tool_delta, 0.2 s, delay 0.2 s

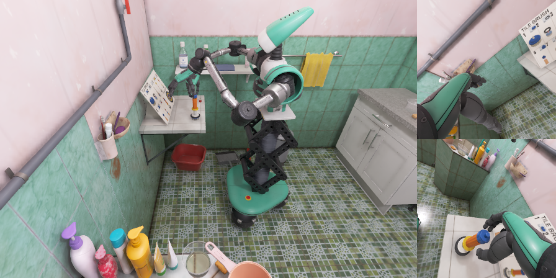R -93 644 1411, 1 100 -2, -48 -1 -88, 50, tips 15 14 124, 24 79 126, 6 79 125, -10 40 66, -22 39 60. L -127 465 1034, 0 100 0, 100 0 2, 96, tips 15 12 123, 21 -106 124, 4 -106 125, -13 -107 122, -28 -104 102. Base. Camera 1660, 0 59 81, 100 -1 0

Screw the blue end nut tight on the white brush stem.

R500500501502502398501i500500500m500500500r500500500l500500500 L499499500500500500500 B500500500
